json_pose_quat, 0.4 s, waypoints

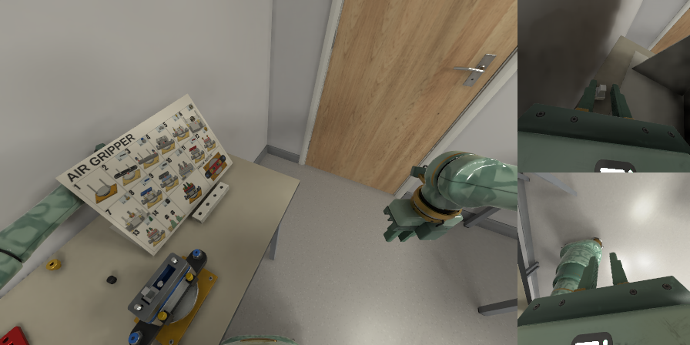R 338 -321 142, 0 0 -100, 1 -100 0, 23. L 623 411 66, 80 -17 -58, -18 -98 4, 26. Base. Head 0 48. Camera 131 0 593, 67 0 -74, 0 -100 0
{"right": {"position": [0.338, -0.321, 0.142], "rotation": [0.000, 1.000, 0.004, 0.001], "gripper": 0.023}, "left": {"position": [0.623, 0.411, 0.066], "rotation": [0.059, 0.887, -0.069, 0.453], "gripper": 0.026}, "base": [0.000, 0.000, 0.000], "head": [-0.001, 0.837]}

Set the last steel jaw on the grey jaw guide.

{"left": {"position": [0.635, 0.406, 0.041]}}
